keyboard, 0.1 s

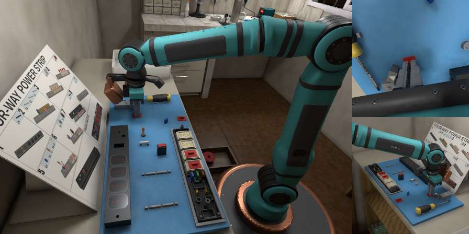R -107 484 644, 0 100 0, 19 0 -98, 5. Camera 514, 5 61 79, 100 -9 0

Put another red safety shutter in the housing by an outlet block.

> d4 r9 s3 x5
